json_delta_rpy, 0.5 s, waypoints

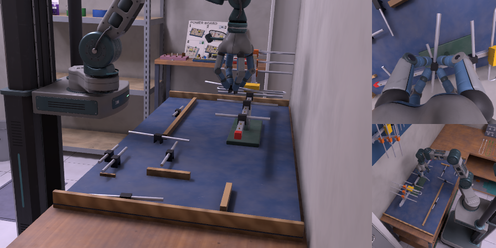R 590 -94 186, -1 0 -100, 91 42 0, 23, tips 0 -20 157, 22 0 157, 0 22 157, -21 0 157. Base. Camera 696 -1387 445, -18 94 -29, 98 20 3

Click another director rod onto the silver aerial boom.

{"arm": {"position": {"x": 46.5, "y": 72.7, "z": -22.9}, "rotation": {"roll": 0.2, "pitch": -0.6, "yaw": 18.9}, "grip": 0.05, "thumb": {"thumb_x": 0.0, "thumb_y": 6.9, "thumb_z": -3.0}, "index": {"index_x": -12.4, "index_y": 0.0, "index_z": -5.1}, "middle": {"middle_x": 0.0, "middle_y": -12.9, "middle_z": -5.3}, "ring": {"ring_x": 12.9, "ring_y": 0.0, "ring_z": -5.3}}}
